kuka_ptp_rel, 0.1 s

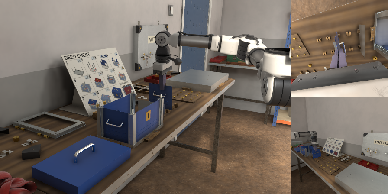R joints 70 101 -88 85 96 -93 15, 752 -278 126, 1 -8 -100, 0 100 -8, 2. Torso joints 575. Base. Camera 224 868 445, 45 -84 -28, -88 -48 2

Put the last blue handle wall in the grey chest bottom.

PTP_REL {A1 -0.21, A2 1.32, A3 0.99, A4 -0.83, A5 1.16, A6 -1.19, A7 -0.88}
GRIP(0.0)
